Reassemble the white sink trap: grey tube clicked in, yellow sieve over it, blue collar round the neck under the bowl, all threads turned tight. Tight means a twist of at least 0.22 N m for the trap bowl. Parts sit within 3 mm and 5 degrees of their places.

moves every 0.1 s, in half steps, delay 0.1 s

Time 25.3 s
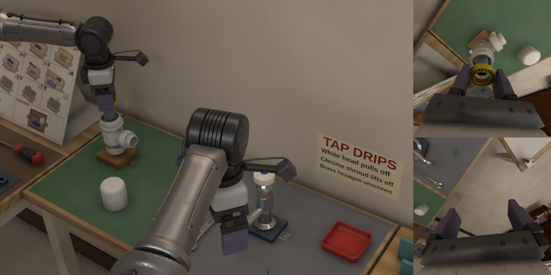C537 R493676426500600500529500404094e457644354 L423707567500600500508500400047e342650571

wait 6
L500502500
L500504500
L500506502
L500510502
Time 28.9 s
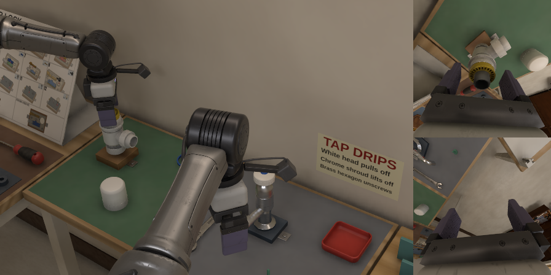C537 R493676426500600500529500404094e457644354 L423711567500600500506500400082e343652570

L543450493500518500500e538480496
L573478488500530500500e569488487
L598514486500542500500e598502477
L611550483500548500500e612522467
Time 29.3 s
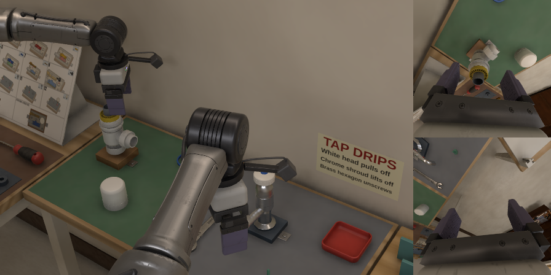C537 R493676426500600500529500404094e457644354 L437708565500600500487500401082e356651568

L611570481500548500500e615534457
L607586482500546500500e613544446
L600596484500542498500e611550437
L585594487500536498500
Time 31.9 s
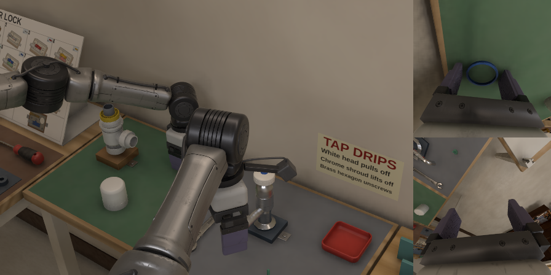C537 R493676426500600500529500404094e457644354 L470749559500600500442500419065e395675541

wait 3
L500500500500500500492
hold
hold
L500476500
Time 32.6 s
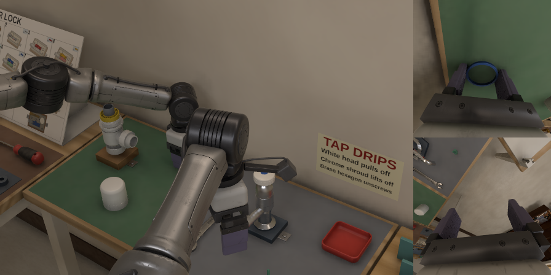C537 R493676426500600500529500404094e457644354 L470749559500600500442500419058e395675541

L498450501
L491416504e474444541
L479398503e462432551
L459388507e441428560
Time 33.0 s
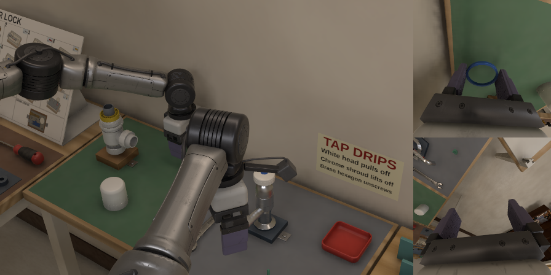C537 R493675426500600500529500404094e457644354 L468734560500600501442501419058e390665549

L440390509
L421400513
L407410513
L394426516
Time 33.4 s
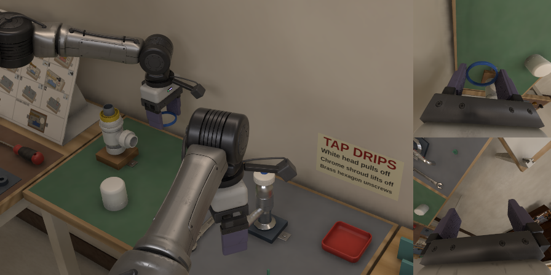C537 R493676426500600500529500404094e457644354 L450710562500600501442501419058e372653562

L387442517
L385464517
L390484516e391490526
L417512512e420500516
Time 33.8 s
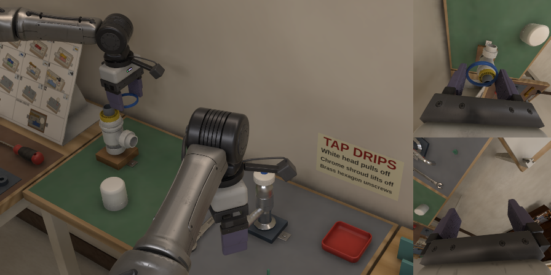C537 R493676426500600500529500404094e457644353 L429704566500600501442501419058e348650570

L449534509e453506508
L479542503
L494532501
L500520500
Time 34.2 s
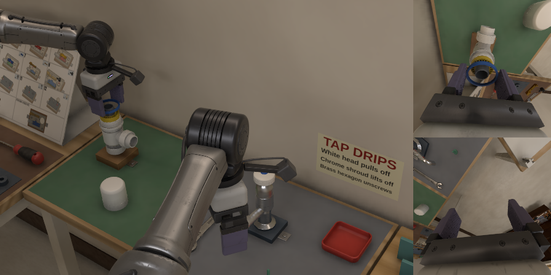C537 R493676426500600500529500404094e457644354 L423711567500600500442500419058e342651571

hold
hold
L500500500
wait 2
L500502500
L500504500
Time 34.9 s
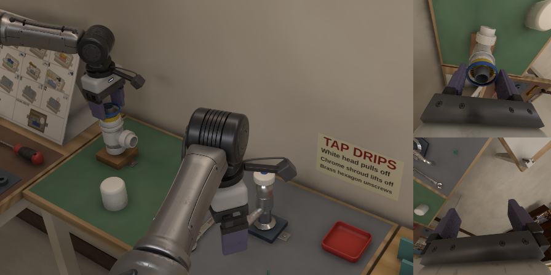C537 R493676426500600500529500404094e457644354 L423712567500600500442500419058e342652571

L500506500
L500510500
L500512500
L500512500
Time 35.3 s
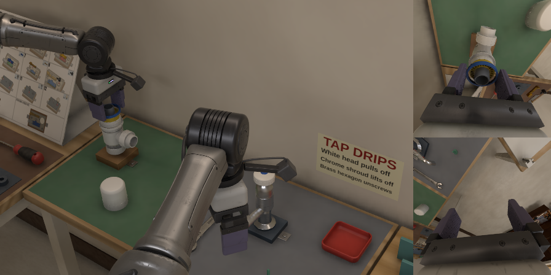C537 R493676426500600500529500404094e457644354 L423713567500600500442500419058e343652570

L500512500
L500512500
L500512500
L502510500
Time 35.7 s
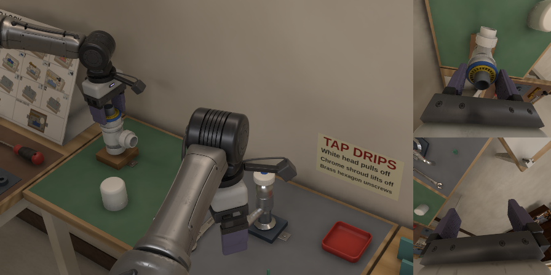C537 R493676426500600500529500404094e457644354 L423716567500600500442500419058e343653570

L500512500
L500512500
L500512500
L500512500
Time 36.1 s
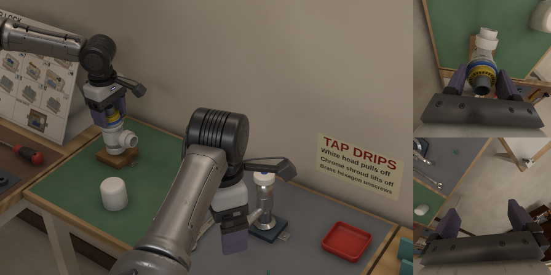C537 R493676426500600500529500404094e457644354 L423719567500600500442500419058e343654570

L500510500
hold
hold
L500500500500500500512
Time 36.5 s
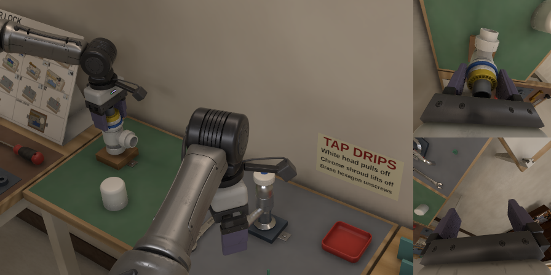C537 R493676426500600500529500404094e457644354 L423720567500600500442500419058e344654570

hold
hold
hold
L500500500500500500514
L500482500
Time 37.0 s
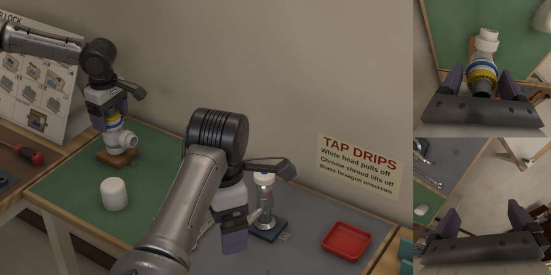C537 R493676426500600500529500404094e457644354 L423720567500600500442500419079e344654570

L500458500500498500500
L502432490500488498500
L502416476500474500500
Re500502500 L505424454500452500500e502474500
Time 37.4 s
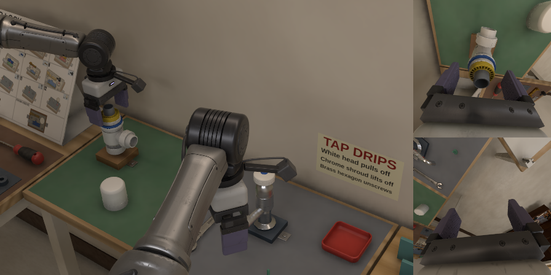C537 R493676426500600500529500404094e457644354 L423708564500600500449501414084e342651571

L507452436498432500500e511482498
Re500494500 L508488422498418500500e519492496
L508516414500408502500e528502496
L508536412500406502500e536508496
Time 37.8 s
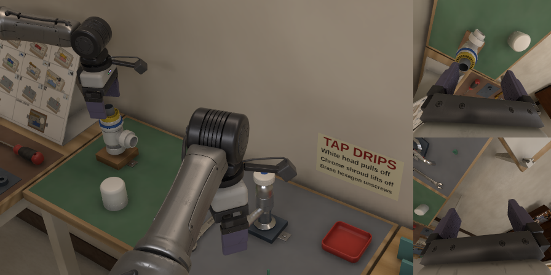C537 R493676426500600500529500404094e457643353 L424703549500600500503500400084e346649570

L508552412498406500500e539516493
L507566415498408500500
L506574419500412500500
L506574431500426500500
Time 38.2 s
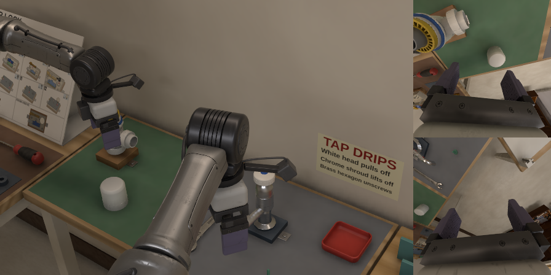C537 R493676426500600500529500404094e457643353 L426716531500600500564500423084e355653568

L504572446498442500500
L504560466498462500500
L502544484500480500500
L501526496
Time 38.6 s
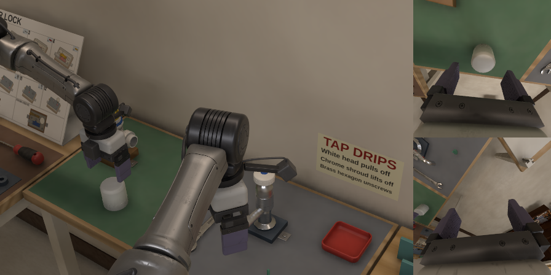C537 R493676426500600500529500404094e457643353 L426727523500600500583500444084e360659566

hold
hold
hold
hold
L500516500500500500489e504498499
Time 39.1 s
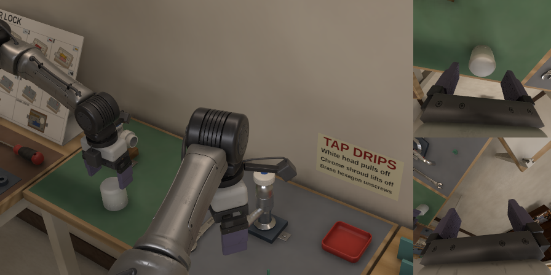C537 R493676426500600500529500404094e457643353 L426730523500600500584500445084e361660566

L500536500
L500548500
L498550500
L500538500
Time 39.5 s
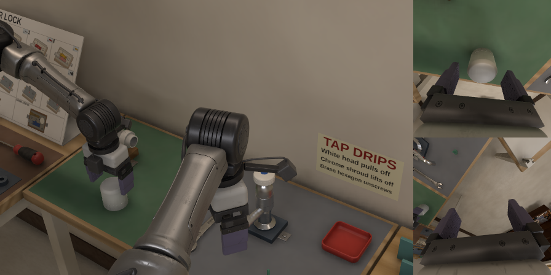C537 R493676426500600500529500404094e457643353 L426737523500600500584500446079e362663565

L500526500
L500512500
hold
hold
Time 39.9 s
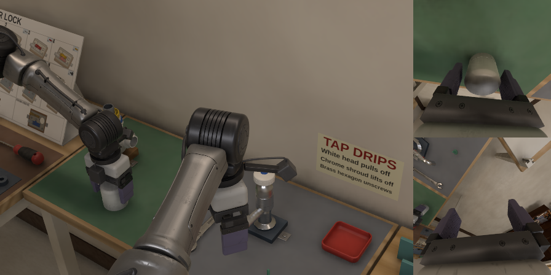C537 R493676426500600500529500404094e457643353 L426742523500600500584500446073e363665564

L502500500500500500480
hold
hold
hold
hold
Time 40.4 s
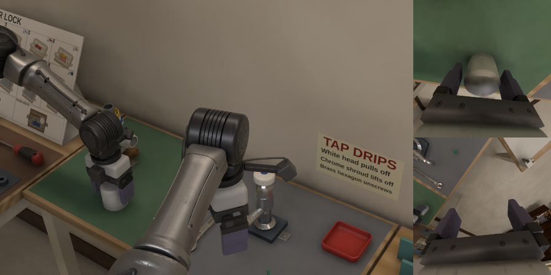C537 R493676426500600500529500404094e457643353 L426742523500600500584500446066e363665564

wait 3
L500500500500500500493
hold
hold
L500476502
L499446504500496500500
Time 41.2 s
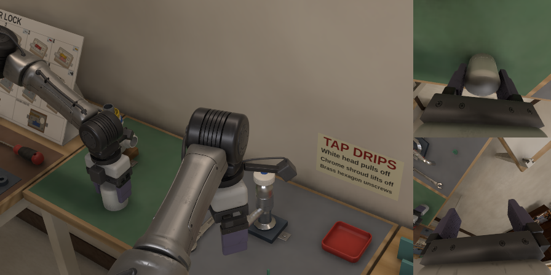C537 R493676426500600500529500404094e457643353 L426741523500600500584500445058e363664564

L499410514500486500500
L496388526500474500500e465450517
L494380542500454500500e461448516
L495388558500436500500e453454516
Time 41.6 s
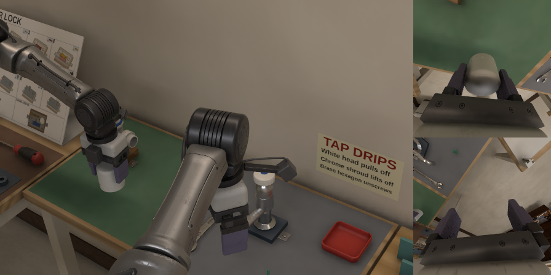C537 R493675426500600500529500404094e457643353 L426722527500600500590500457058e356655568

L493404572500422500500e452468513
L491418582500414500500e454474512
L492436588500408502500e459482507
L491450590500404500500e462482506
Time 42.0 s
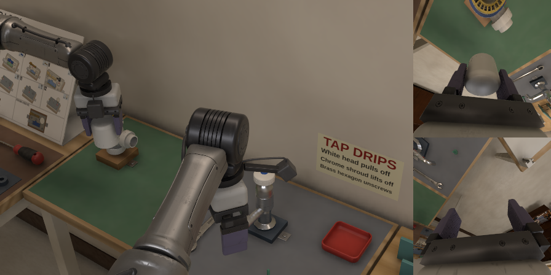C537 R493676426500600500529500404094e457643353 L424703543500600500599500514058e347649570

L491466590500402500500
L492482588500406500500
L493504576500420500500
L495522556502440500500
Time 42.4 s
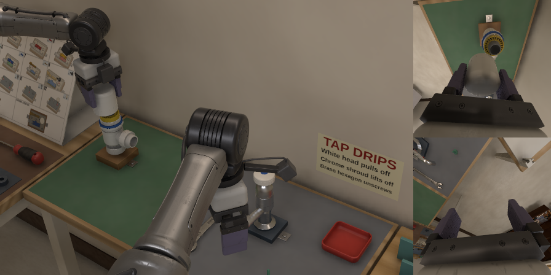C537 R493676426500600500529500404094e457643353 L423696561500600499568500574058e341648571

L497532530502466500500
L500534510
L500524502
hold
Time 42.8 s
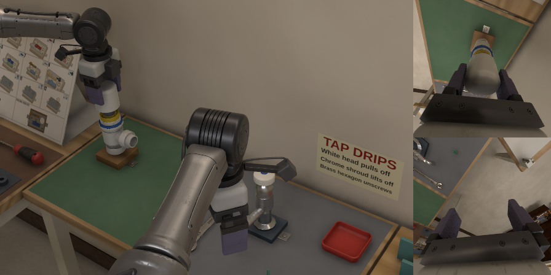C537 R493676426500600500529500404094e457643353 L422703567500600500550500586058e341650571

hold
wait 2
L500500498
L502502499
L502506499
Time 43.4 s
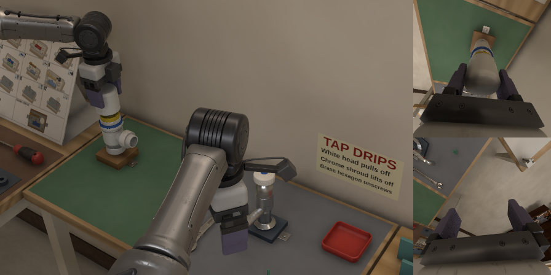C537 R493676426500600500529500404094e457643353 L423704567500600500551500586058e341650571

L500510500
L500512500
L500512500
L500512500
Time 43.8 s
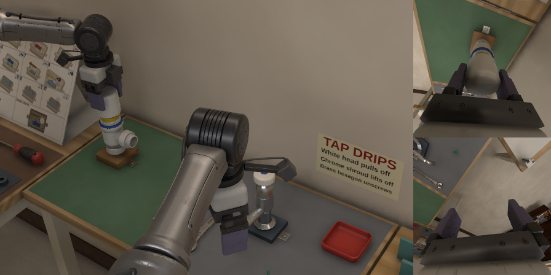C537 R493676426500600500529500404094e457643353 L423706567500600500551500586058e341651571

L500512500
L500512500
L500510500
L500510500
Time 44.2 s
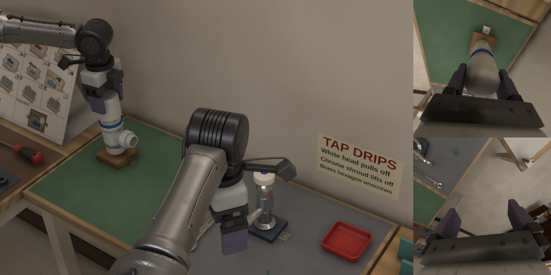C537 R493676426500600500529500404094e457643353 L423708567500600500551500586058e342652571

L500512500
L500510500
hold
hold
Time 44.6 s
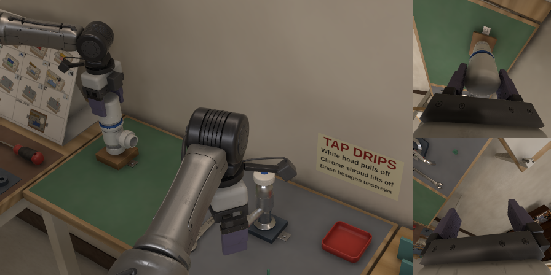C537 R493676426500600500529500404094e457643353 L423710567500600500551500586058e342652571

L500502500500528500500
L500502500500558500500
L500502500500586500500e502496500
L500502500500606500500
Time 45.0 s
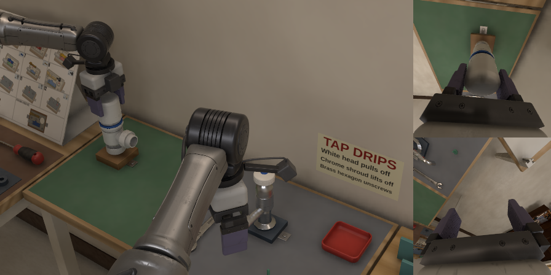C537 R493676426500600500529500404094e457643353 L423710567500600500584500555058e342652571

L500502500500616500500
L500502500500616500500
L500502500500616500500e502496500
L500502500500616500500
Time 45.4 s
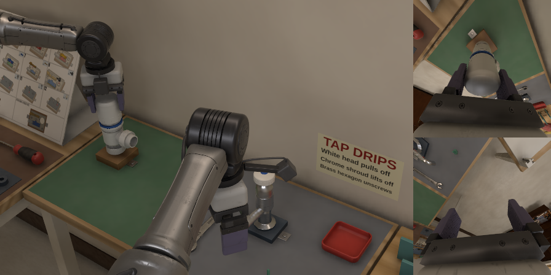C537 R493676426500600500529500404094e457643353 L423710567500600500599500485058e342652571

L500502500500618500500
L500502500500618500500
L500502500500616500500e502498500
L500502500500616500500
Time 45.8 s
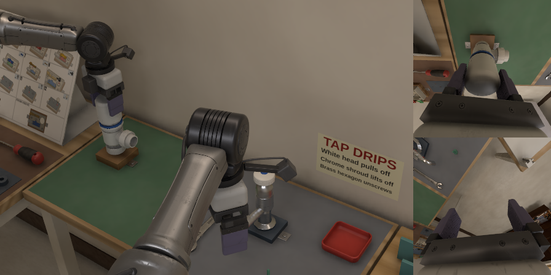C537 R493676426500600500529500404094e457643353 L423710567500600500555500416058e342652571

L500502500500616500500
L500502500500616500500
L500502500500616500500e502498500
L500502500500616500500
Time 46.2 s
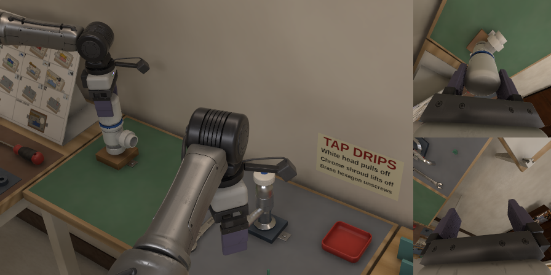C537 R493676426500600500529500404094e457643353 L423710567500600500474500403058e342652571

L500502500500616500500
L500502500500616500500
L500502500500616500500e502496500
L500502500500616500500
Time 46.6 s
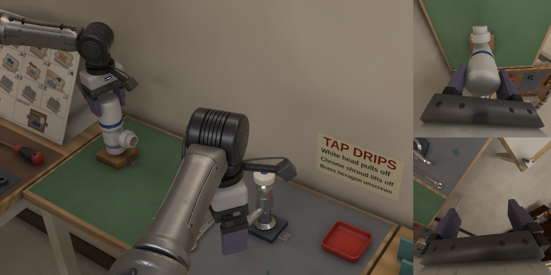C537 R493676426500600500529500404094e457643353 L423710567500600500407500464058e342652571

L500502500500616500500
L500502500500616500500
L500502500500616500500e498496501
L500502500500616500500
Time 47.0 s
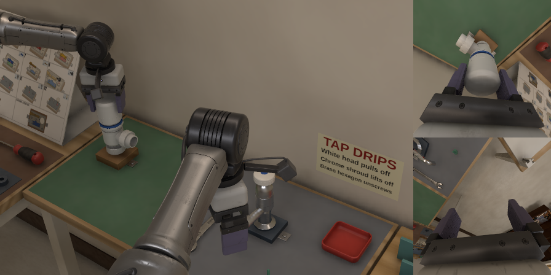C537 R493676426500600500529500404094e457643353 L423710567500600500411500545058e342651571

L500502500500616500500
L500502500500614500500
L500502500500600500500
L500504500500582500510
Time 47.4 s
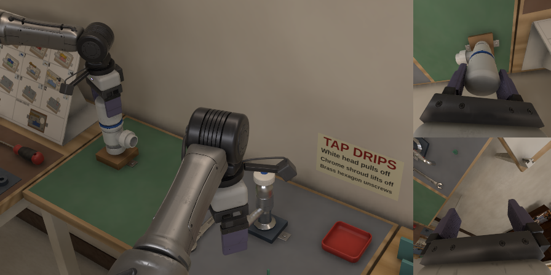C537 R493676426500600500529500404094e457643353 L423710567500600500460500592058e342652571

L500502500500554500500e502496500
L500502500500530500500
L500502500500512500500
hold
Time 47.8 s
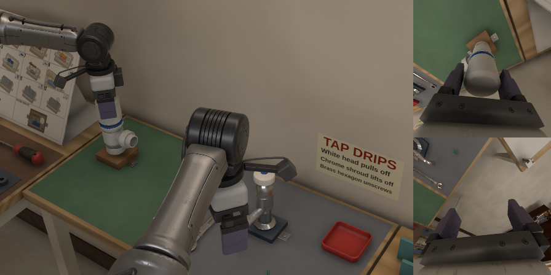C537 R493676426500600500529500404094e457643353 L423711567500600500486500599068e342651571

hold
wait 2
L500500500500472500500
L500500500500442500500
L500500500500412500500
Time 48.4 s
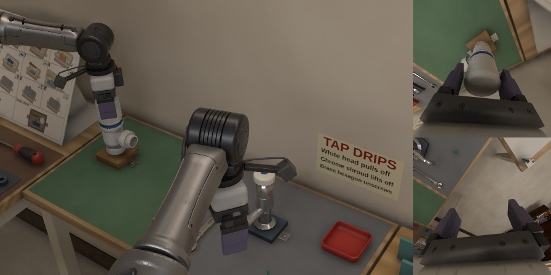C537 R493676426500600500529500404094e457643353 L423711567500600500473500596068e342652571

L500500500500394500500e502498500
L500502500500384500500
L500500500500382500500
L500500500500382500500
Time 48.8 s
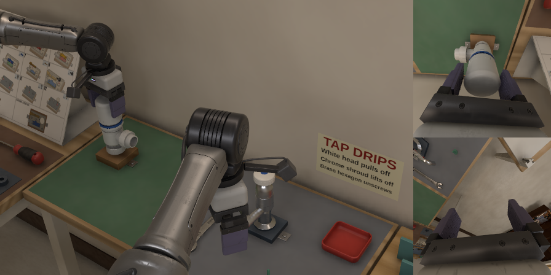C537 R493676426500600500529500404094e457643353 L423711567500600500409500542068e342652571

L500500500500382500500e498494501
L500500500500384500500
L500500500500384500500
L500502500500382500500
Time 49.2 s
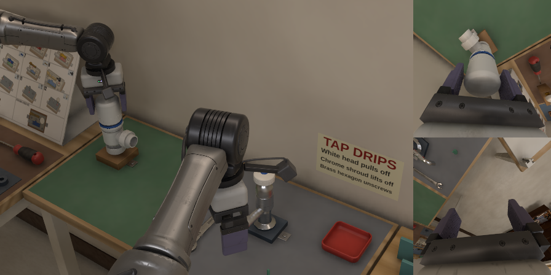C537 R493676426500600500529500404094e457644353 L423710567500600500405500470068e342652571

L500500500500382500500
L500498500500382500500e502496500
L500500500500382500500
L500500500500384500500
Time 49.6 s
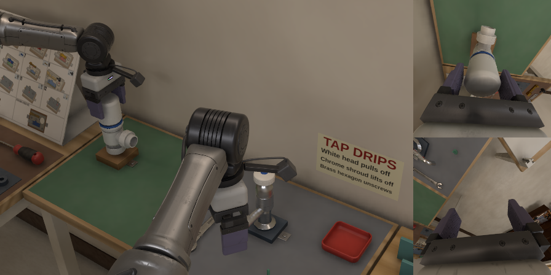C537 R493675426500600500529500404094e457643353 L423711567500600500460500408068e342651571

L500500500500384500500
L500500500500382500500e502498500
L500500500500382500500
L500500500500382500500
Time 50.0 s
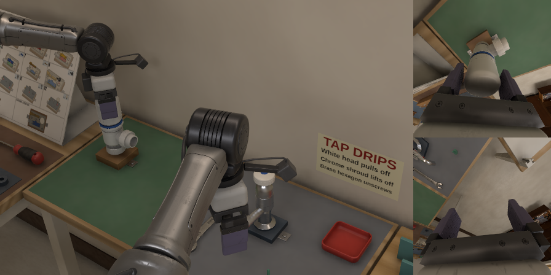C537 R493676426500600500529500404094e457643353 L423711567500600500543500410068e342652571

L500500500500382500500
L500500500500382500500e498496501
L500500500500384498500
L500500500500384498500
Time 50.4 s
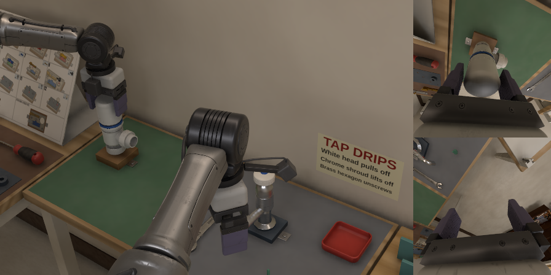C537 R493676426500600500529500404094e457644353 L423711567500600500596500472068e342652571

L498500500500382500500
L500500500498382500500e500498500
L500500500498386500500
L500500500500400500500
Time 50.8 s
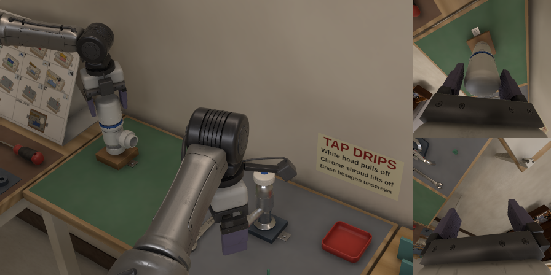C537 R493675426500600500529500404094e457643353 L423710567500600500579500562068e342652571

L500502500500418500484
L500500500500446500500
L500500500500470500500
L500500500500486500500
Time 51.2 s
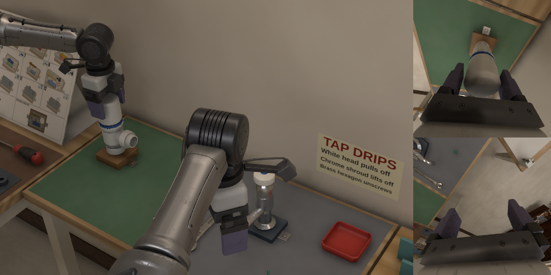C537 R493676426500600500529500404094e457643353 L423711567500600500547500588064e342652571

hold
L500500500
L500500500500502500493
hold
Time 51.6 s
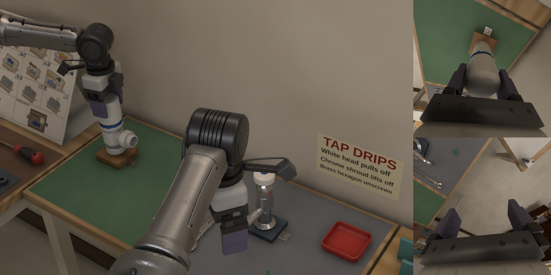C537 R493676426500600500529500404094e457643353 L423711567500600500544500590058e342652571

hold
L500500500500528500500
L500500500500560500500e502494500
L500500500500588500500
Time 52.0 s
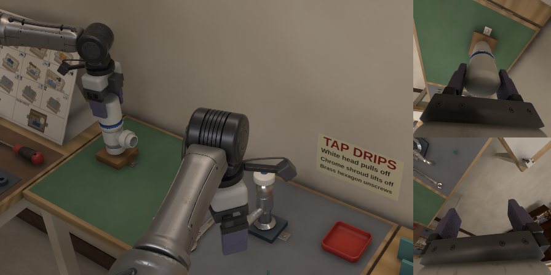C537 R493676426500600500529500404094e457643353 L423711567500600500556500583058e342652571

L500500500500606500500
L500500500500616500500
L500500500500618500500
L500500500500616500500e502496500
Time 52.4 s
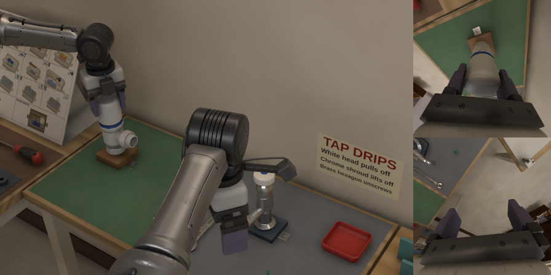C537 R493676426500600500529500404094e457643353 L423711567500600500599500511058e342652571

L500500500500616500500
L500500500500618500500
L500500500500618500500
L500500500500618500500e498494501
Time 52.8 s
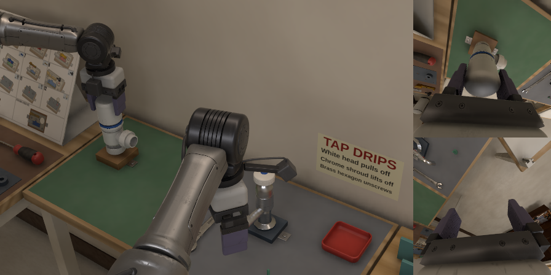C537 R493676426500600500529500404094e457643353 L423711567500600500574500433058e342652571

L500500500500618500500
L500500500500618498500
L500500500500618498500
L500500500500618500500
